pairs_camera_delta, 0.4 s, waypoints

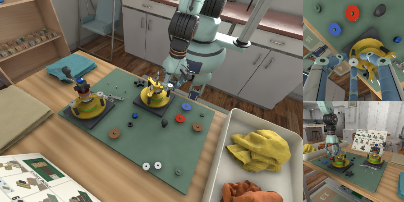R 83 -71 652, -8 66 75, -99 -14 1, 39, tips 0 -27 146, 24 13 147, -24 14 147. Base. Camera 553, 8 -66 -75

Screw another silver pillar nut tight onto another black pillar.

position x=+1 y=-12 z=-16 grip=-1 thumb thumb_x=+0 thumb_y=+0 thumb_z=+0 index index_x=+0 index_y=+0 index_z=-1 middle middle_x=+0 middle_y=+0 middle_z=+0 | base forward=+0 left=+0 turn_left=+0.0
